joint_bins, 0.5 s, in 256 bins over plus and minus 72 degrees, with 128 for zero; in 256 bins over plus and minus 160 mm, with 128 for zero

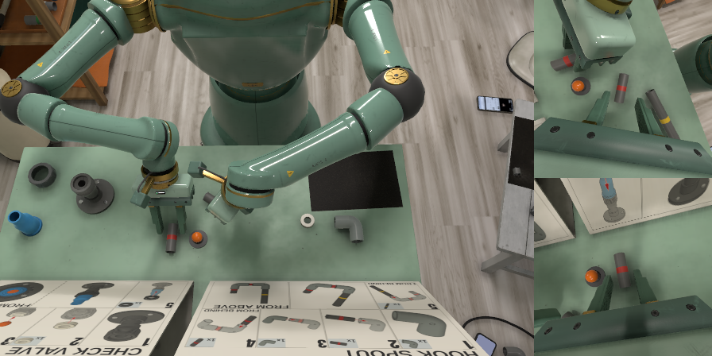R joints 112 41 -86 118 -153 103 44, 626 -152 27, 53 0 -85, 1 -100 1, 37. L joints 129 11 -102 77 153 -88 141, 577 -39 60, -23 -34 -91, -83 56 0, 44. Torso joints 83. Base. Camera 893 80 867, -41 -3 -91, -1 100 -3

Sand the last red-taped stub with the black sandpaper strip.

128 128 128 128 128 128 128 86 124 127 127 128 123 133 127 102 128 128 128 128
